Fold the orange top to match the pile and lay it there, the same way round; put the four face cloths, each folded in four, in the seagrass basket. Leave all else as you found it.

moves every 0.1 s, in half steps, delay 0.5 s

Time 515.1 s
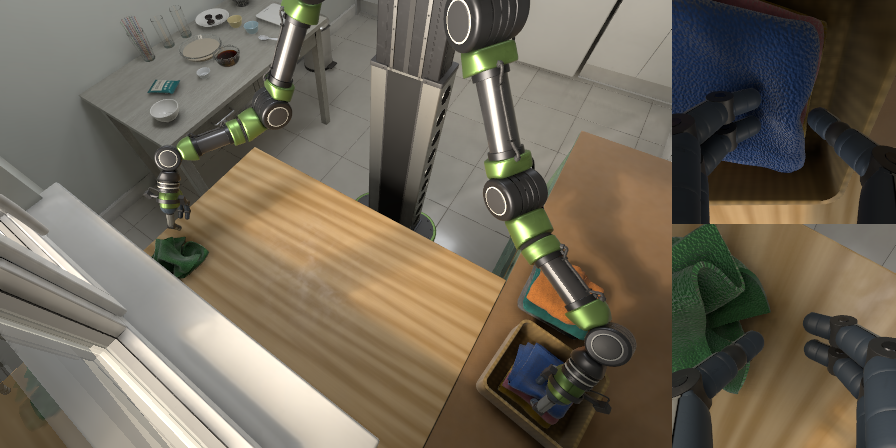C558 R352738407485599493509509599030t500476646i512523647m488523647e438679470 L606735273495600495432493427036t500527645i512474646m488474647e590664369

L496460499t500504500i500496500m500496500
L497462501t500505500i500495500m500495500
L499466504499498497500i500496500m500496500
L500468506499498496500t500504500i500496500m500496500
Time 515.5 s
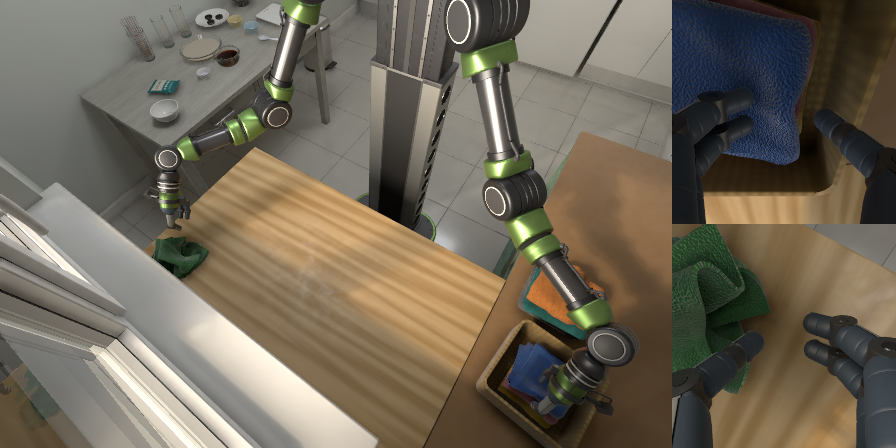C558 R352738407485599493509509599030t500476646i512523647m488523647e438679470 L605732273496600495432493427047t500533645i512468646m488469647e589664369

L500464508500500494500t500504500i500496500m500496500
L500456506498500493500t500505500i500495500m500495500
L501450509499500491500
L501448511499500491500t500505500i500494500m500494500
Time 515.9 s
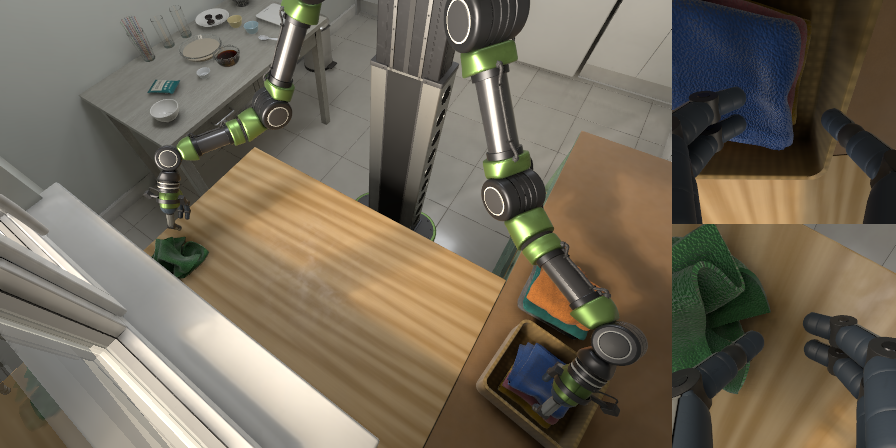C558 R352738407485599493509509599030t500476646i512523647m488523647e438679470 L604727272495600495432493427058t500538645i512463646m488463647e589664369

L500448513499500489500i500496500m500496500
L500452513499500489500t500506500i500494500m500494500
L502456513497500489500t500504500i500496500m500497500
L502462513495500488500t500506500i500494500m500494500
